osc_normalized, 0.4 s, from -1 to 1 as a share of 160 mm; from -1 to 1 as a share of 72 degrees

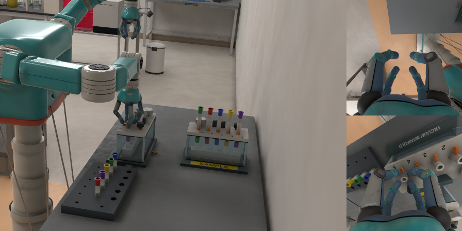R 396 -96 971, 0 0 -100, 96 28 0, 26, tips 0 -20 122, 20 0 123, 0 19 123, -19 0 122. L 321 439 1169, -1 0 -100, 62 -78 0, 36, tips 0 25 123, 25 0 123, 0 -25 123, -25 0 123. Base. Camera 564 -1541 1555, -1 93 -36, 100 4 8

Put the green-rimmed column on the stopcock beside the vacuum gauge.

[-0.001, -0.009, 0.083, 0.000, 0.000, 0.000, 0.53, 0.000, 0.000, 0.000, 0.000, 0.000, 0.000, 0.000, 0.000, 0.000, 0.000, 0.000, 0.000, 0.000, 0.000, 0.000, 0.000, 0.000, 0.000, 0.43, 0.000, 0.000, 0.000, 0.000, 0.000, 0.000, 0.000, 0.000, 0.000, 0.000, 0.000, 0.000, 0.000, 0.000, 0.000]
